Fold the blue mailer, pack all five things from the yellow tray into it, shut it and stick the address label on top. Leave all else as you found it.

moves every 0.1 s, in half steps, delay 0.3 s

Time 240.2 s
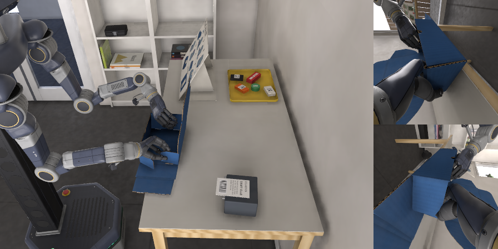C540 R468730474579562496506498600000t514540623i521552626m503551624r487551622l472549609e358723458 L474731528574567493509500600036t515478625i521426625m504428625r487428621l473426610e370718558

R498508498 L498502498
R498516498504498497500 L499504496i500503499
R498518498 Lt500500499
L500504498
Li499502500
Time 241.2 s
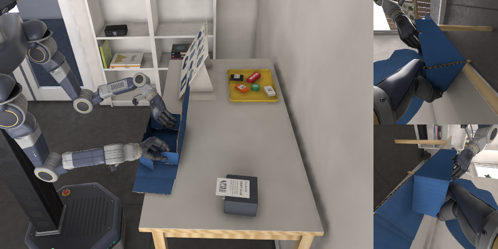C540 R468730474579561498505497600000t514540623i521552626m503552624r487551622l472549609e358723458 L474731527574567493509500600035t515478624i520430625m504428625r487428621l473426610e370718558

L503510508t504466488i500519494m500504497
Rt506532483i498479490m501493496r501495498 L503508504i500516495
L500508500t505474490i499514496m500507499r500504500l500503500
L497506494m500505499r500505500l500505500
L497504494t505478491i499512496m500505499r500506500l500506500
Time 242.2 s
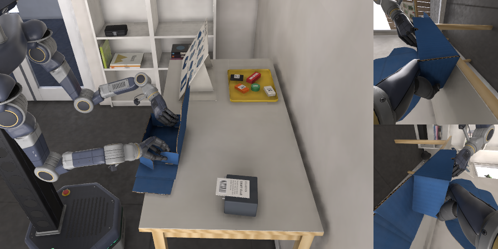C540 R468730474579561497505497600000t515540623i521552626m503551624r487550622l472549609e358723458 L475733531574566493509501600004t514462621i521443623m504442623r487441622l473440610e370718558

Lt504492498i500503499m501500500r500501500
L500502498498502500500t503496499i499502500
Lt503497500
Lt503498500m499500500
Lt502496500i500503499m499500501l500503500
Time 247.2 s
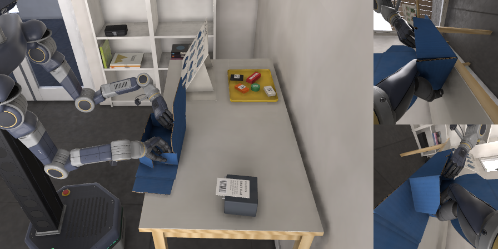C540 R467732473564577500506496600000t514539624i521552626m504552625r487551622l472550609e368721460 L475735530571569490511503599035t515479625i521428625m505429625r487428622l472426609e372717559

L498480498
L498492498
hold
hold
L498466500497504505500t500502500i500498500m499497500r500498500l500498500
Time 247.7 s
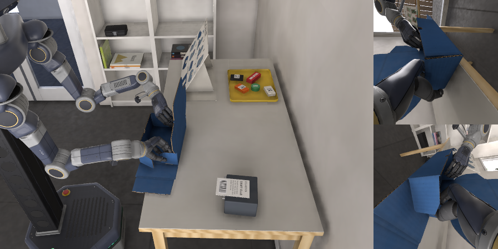C540 R467732474564577500506495600000t515539623i521553626m504552625r488551622l473550609e368721460 L475731531573567489512503599035t515479625i521428625m505429625r487428622l472426609e372717559

L498434498492506512500t500510500i500489500m499489500r500489500l500489500
L497424496491506516500t500518499i500481500m500483500r500485501l501485500
L495434493493506517500t500524499i500477500m500479500r500480501l500482497
L489454484500502522500t500522499i500479500m500476500r500478500l500484494
L481476473505498530500t500516499l499487494
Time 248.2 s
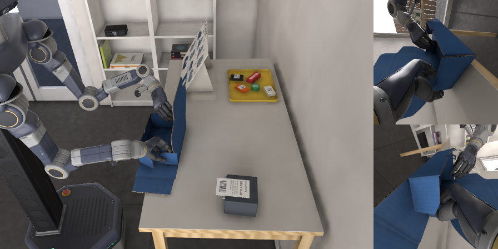C540 R467732474564577500506495600000t515539623i521553626m504552625r488551622l473550609e368721460 L475722530569570484514508599048t515485625i521421625m504421625r487421622l472418609e376715559

L477488463508496533500i500494499r500489499
L475496460510496533500i500497499
L473498460512496532500m500499500l500498499
L473500460512496532500
Rr500498499l502499499 L477502463509496531500
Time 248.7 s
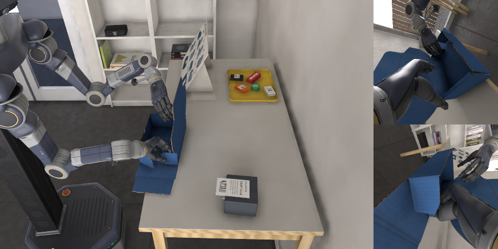C540 R467732474564577500506495600000t515539623i521553626m504552625r488551622l473550609e368721460 L470713524549586486512509599096t515511623i521396625m504395625r487394622l472397603e386709559

L480508469509498527500
L486516476507498519500
Rl501500500 L491524485504498511500
L497530492
L500534498
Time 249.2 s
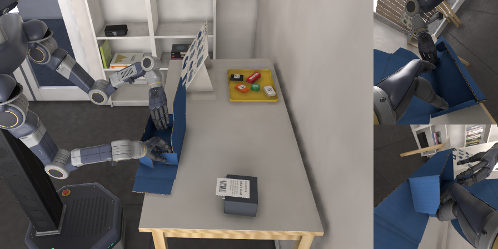C540 R467732474564577500506495600000t515539623i521553626m504552625r488551622l473550609e368721460 L463715514524597496507502600096t515512623i521394624m504394626r487393622l472396602e392703554

L502536500
L502534500
L502534500
L502536498
L502536498
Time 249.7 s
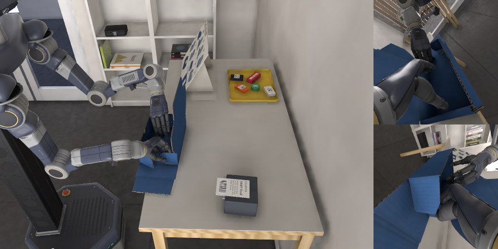C540 R467732474564577500506495600000t515539623i521553626m504552625r488551622l473551609e368721460 L463724513521598497506501600096t515512623i521394624m504394626r487393622l472396602e391705553

L500534500
Rl499500500 L500532500
L500532500
L500530500
Rl501499500 L498526500
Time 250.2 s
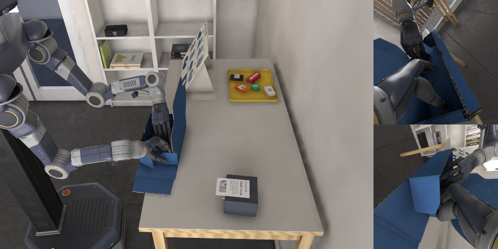C540 R467732474564577500506495600000t515539623i521553626m504552625r488551622l473551609e368721460 L464734512521598497506501600096t515512623i521394624m504394626r487393622l472396602e388707554

L498524500
L498524502
L498524502
Lt501498501m501499500
Lt502498501m501498500
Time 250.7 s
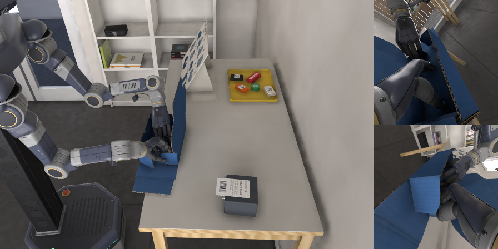C540 R467732474564577500506495600000t514539623i521553626m504553625r488551622l473551610e368721460 L464737512522597496506502600096t514513623i521394624m504395625r487393622l472396602e387708554

hold
Rt502508498i500494498m500499500l500499500
Rt500502499i500498499m500499500r500499500l500499500
Rt500499500i500501500m500501500r500501500l500501500 Li500501500
Rt500498500i499502500m500503500r500503500l500502500 Li500502500m501498501
Rt500497500i500504500m500504500r500504500l500504500 Lt502498501i500503501
Rt500496500i500505500m500506500r500506500l500505500 Li500506502
Rt501487500i500513499m500513500r500512500l500515500 Li499506502m500497501
Rt501480500i500518499m500518500r500522500l500524500 Lt502497501i499507502
Rt501477501i500521500m500520501r500524500l500522500 Li499508502
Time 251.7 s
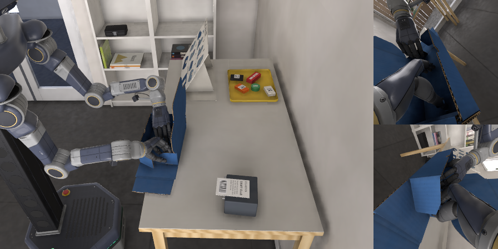C540 R467732474564577500506495600004t514536624i521555626m504555625r487553622l473552610e368721460 L464737512522597496506502600096t515513623i521394624m504394625r487393622l472396602e387708554

Ri500517500m500516500 Li500508502
Rt500494500i500509500m500509500r500508499l500509499 Li500509502m500496500
Rl500506499 Lt502496502i500510503
Li500511503
Lt503495502i500512503
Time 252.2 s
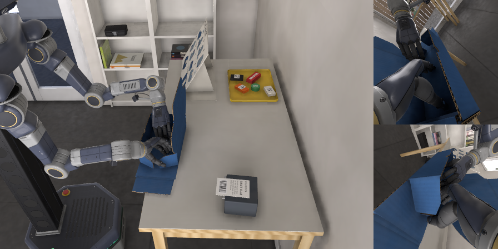C540 R467732474564577500506495600054t515511625i521580626m504579625r487581622l472579610e368721460 L464737512522597496506503600096t515514622i520397625m504395626r487393622l472396602e387708554

Lm500501500
Lm500502499
R500498500500502500500 Lt503494502i501511502
R498490500 Lm500501500
R498478500500506500500
R496460501500510500500 Lt503493502
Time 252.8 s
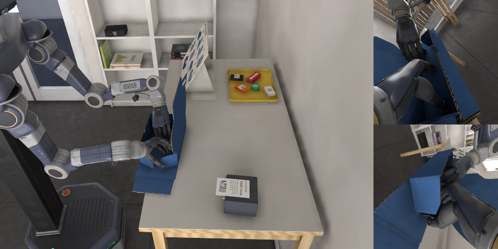C540 R467732474564577500506495600057t515510624i521583625m504583625r487583621l472585609e368721460 L464737512522598495507503600096t515514622i520398625m504392626r487393622l472396602e387707554

R494448499500514500500
R493444497502516500500 Lt503492503
R493448497504516501500 Li501512503
R493460495507520507500
R495474493512522510500 Lt503491503
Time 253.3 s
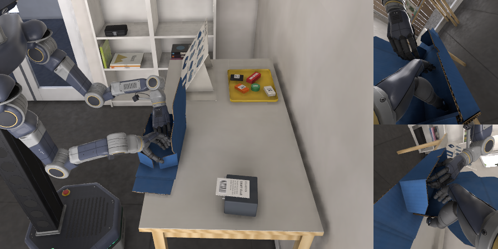C540 R466724473564577495513495599058t515510624i521583625m504583625r487583621l472585609e369721461 L464737512522598496507503600096t515514622i520397625m504393626r487393622l472396602e388707554

R494484491516524511500
R494488489519526515500 Li502512503
R492490487519528515500
R492492487519528515500
R494492489521526515500 Lt503491503
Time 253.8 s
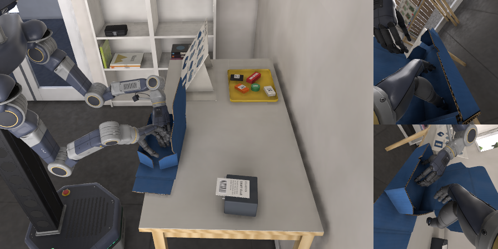C540 R464714471557581491533488594058t515510624i521583625m504583625r487583621l472585609e371720462 L464737512522598496507503600096t515513623i521397625m504393626r487393622l472396602e388707554

R494492489521526513500
R494494489519528513500
R494496489517528513500 Lt502491503
R496496489515530514500
R496498487515530514500
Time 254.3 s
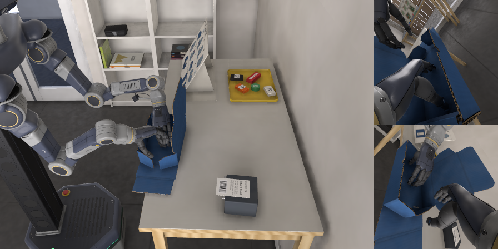C540 R461712468543590494558477579058t515510624i521583625m504583625r487583621l472585609e371720463 L464737512522598496506503600096t515513623i521397625m504393626r487393622l472396602e387707554

R496500487515530514500
R498504488512530512500e502498512
R498506488510532512500
R498506488508532513500
R500508486506532513500
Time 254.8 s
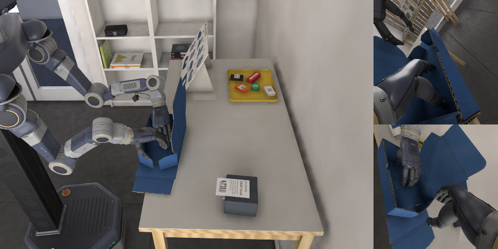C540 R459712465530595498580476555058t515510624i521583625m504583625r487583621l472585609e371720464 L464737512522598496506503600096t515512623i521397625m504393626r487393622l472396602e387707554

R500510488506532513500
R500512488506534513500
R502512487506534513500 Li501512503
R502510487506534513500
R500510488504530511500
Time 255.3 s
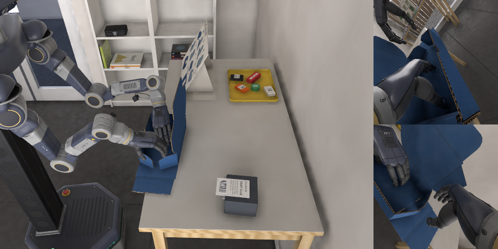C540 R459714461517598499595483526058t515510624i521583625m504583625r487583621l472585609e372720467 L464737512522598496506503600096t515512623i521397625m504393626r487393622l472396602e387708554

R499506492501518506500
R500502498 Li501511503
R500500500500500500500 Li501511502
Lt502491503i501510502
hold
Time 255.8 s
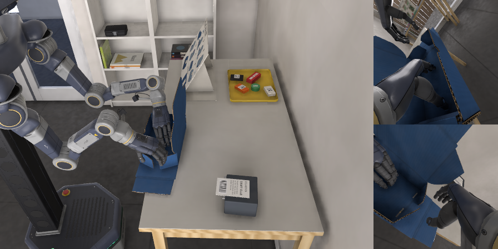C540 R458716458507600500600493499058t515510624i521583625m504583625r487583621l472585609e373719468 L464737512522598496506503600096t515512623i521397625m504393626r487393622l472396602e387708554

Re500502488 Lt502490503i501507502
Re500504476 Li501505501
Re499504472 Li501504501
Re499504472 Li501504501
Re499504472 Li501503501
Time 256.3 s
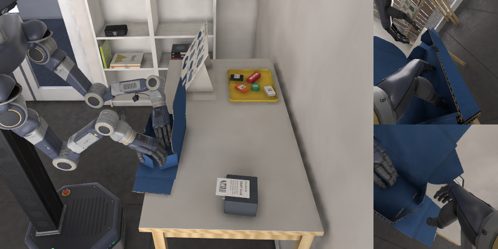C540 R458716458507600500600493499058t515510624i521583625m504583625r487583621l472585609e373719467 L464737512522598496506503600096t515513623i521399626m504393626r487393622l472396602e387708554

Li501502501
Li501501501m500501500
Lt502490502
Li501501500
hold
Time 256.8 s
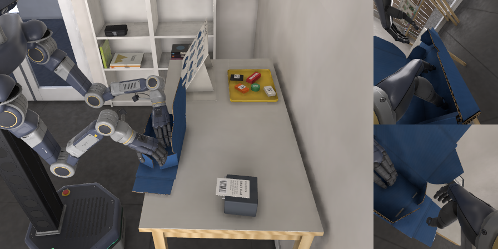C540 R458716458507600500600493499058t515510624i521583625m504583625r487583621l472585609e373720461 L464737512522598496506503600096t515512623i521398625m504393625r487393622l472396602e387708554

Li502500500m500502500
hold
Li502499500
Lt502490503i502499500
Li502499499
hold
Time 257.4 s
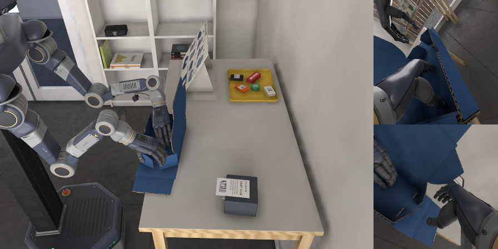C540 R458716458507600500600493499058t515510624i521583625m504583625r487583621l472585609e373720461 L464737512522598497506502600096t515512623i521397625m504393625r487393622l472396602e387708554

Li502499500
hold
Li501498500
Lt502491503i501498500
Lt502492503m500502501
hold
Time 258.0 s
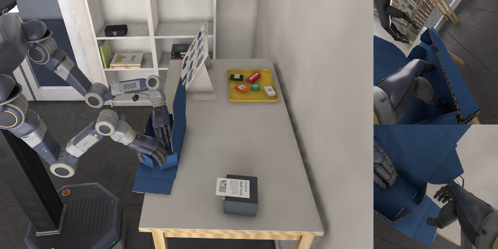C540 R458716458507600500600493499058t515510624i521583625m504583625r487583621l472585609e373720461 L464737512522598497506502600096t515511623i521396625m504394625r487393622l472396602e387708554

Lt502493502i501498499
R500514500500502500500
R500546500500506500500 Lt503494502
R501568504500510500500
R502562514500510500500
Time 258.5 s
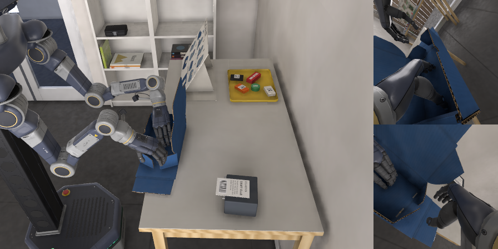C540 R458716458507600500600493499058t515510624i521583625m504583625r487583621l472585609e373720461 L464737512522597497506502600096t515510623i521395625m504394625r487393622l472396602e387708554

R505542528500506500500 Lt503493502i502496499
R508520543
R509504553 Li502495498
R512498557 Lt503494502m501501501
R510500547 Li501496498
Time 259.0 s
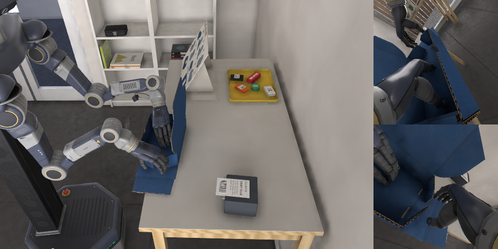C540 R459730461507600500599493492058t515510624i521583625m504583625r487583621l472585609e364722459 L464737512522597497506502600096t515512623i521396625m504394625r487393622l472396602e387708554

R505500526
Li501495498
hold
Rt500501500
Lt502495502i501495498
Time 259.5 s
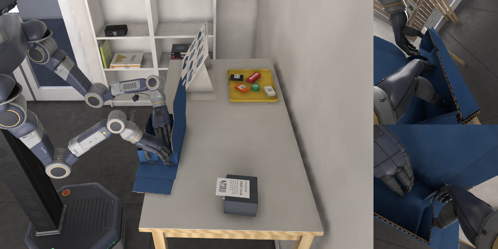C540 R461730473507600500599493492057t515510624i521583625m504583625r487583621l472585609e366722462 L465737512522597497506502600096t515511623i521396625m504394625r487393622l472396602e387708554

Lm500500501
R502502500
Ri500501500 Lt502496501i500495498
Li500496498
hold
Li500498499
Rt500497500i500503500m500502500r500503500l500503500 Li500498499
R504502510t500489500i501513499m500511500r500511500l500510498
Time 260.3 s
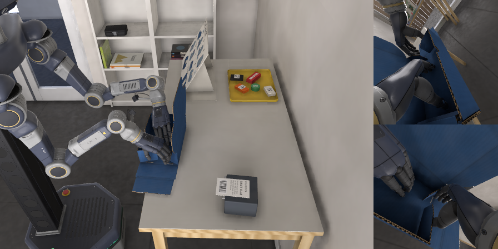C540 R461730473507600500599493492057t515511624i521583625m504583625r487583621l472585609e366722461 L464737512522597497506502600096t515512623i521392623m504394625r487393622l472396602e387708554

R506500521t500481500i501523498m500519500r500519500l500515495 Li500498499
R505500528t501482499i501526495m500519500r500519500l500515494 Lt503495502i500498499
R505500528t502483496i500519495m500512500
R506500525t502488496i500511496 Li500498499m501498501
R506500525t502490496i500503498 Lm501498500
